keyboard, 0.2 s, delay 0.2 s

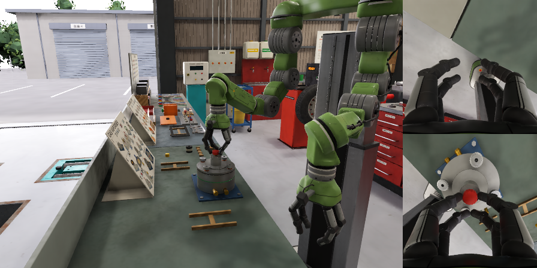R 60 357 1020, 0 100 0, -92 0 39, 25, tips 18 -20 147, 18 21 147, -18 8 144, -18 -7 144. L 274 419 578, 0 100 1, -65 0 76, 37, tips 19 27 146, 18 -26 147, -18 -26 147, -18 27 146. Base. Camera 519, 0 28 96, 100 1 0

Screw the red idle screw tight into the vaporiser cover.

R> a7 q23 z11 thumb 0 -2 0 index 0 4 0 middle 0 11 2 ring 0 -12 2
